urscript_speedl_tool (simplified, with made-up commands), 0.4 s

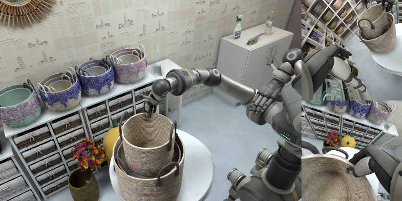R -48 741 822, -21 91 -37, -23 32 92, 1, tips 12 32 105, 18 46 106, 4 46 105, -10 42 102, -24 42 92. L 411 583 702, 0 100 0, 84 0 54, 81, tips 13 10 103, 18 -89 104, 3 -90 105, -11 -90 102, -24 -88 86. Camera 1935, -2 61 79, 100 3 0

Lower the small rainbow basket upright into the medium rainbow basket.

right: speedl(in_tool([-0.021, 0.030, 0.176, -0.10, -0.09, -0.10]), a=5)
right: rq_move(255)
right: set_thumb([0.000, 0.000, 0.000])
right: set_index([0.000, 0.000, 0.000])
right: set_middle([0.000, 0.000, 0.000])
right: set_ring([0.000, 0.000, 0.000])
right: set_little([0.000, 0.000, 0.000])
left: speedl(in_tool([0.000, 0.000, 0.000, 0.00, 0.00, 0.00]), a=5)
left: rq_move(0)
left: set_thumb([0.000, 0.000, 0.000])
left: set_index([0.000, 0.000, 0.000])
left: set_middle([0.000, 0.000, 0.000])
left: set_ring([0.000, 0.000, 0.000])
left: set_little([0.000, 0.000, 0.000])
